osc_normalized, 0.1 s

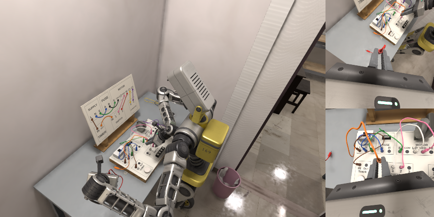R 280 97 995, 62 16 -76, 25 -97 0, 11. L 251 478 1156, 28 -61 -74, -91 -42 0, 11. Base. Camera -110 828 1960, 31 -71 -63, -86 -49 12

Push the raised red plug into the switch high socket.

[-0.008, -0.018, -0.106, 0.007, -0.004, -0.023, 1.00, 0.000, 0.000, 0.000, 0.000, 0.000, 0.000, 1.00, 0.000, 0.000, 0.000]
